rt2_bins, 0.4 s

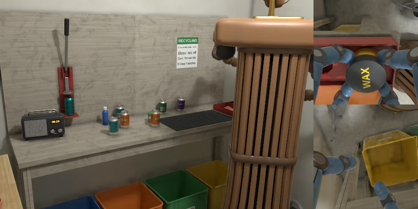R 504 -99 -4, 0 0 -100, 34 94 0, 50, tips 0 -35 179, 146 0 158, 0 35 179, -146 0 157. L 749 -51 68, 0 0 -100, -10 -100 0, 58, tips 0 39 178, 39 1 178, 0 -38 178, -39 0 179. Base. Camera -1853 352 739, 95 15 -26, 16 -99 1

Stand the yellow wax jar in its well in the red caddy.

0 128 128 128 128 128 128 190 128 128 128 128 128 128 128 128 128 128 128 128 128 128 127 128 128 128 170 128 143 133 149 127 136 129 109 135 107 126 136 128 128 128
